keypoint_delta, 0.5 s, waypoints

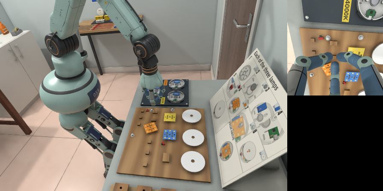R -29 525 633, 0 100 1, 80 1 -60, 10, tips 0 -14 146, 11 6 145, -11 6 145. Base. Camera 617, -9 61 79, 99 14 0

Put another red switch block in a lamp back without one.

R517518347504501511496501485t500498501i503502502m497502502 B500500500
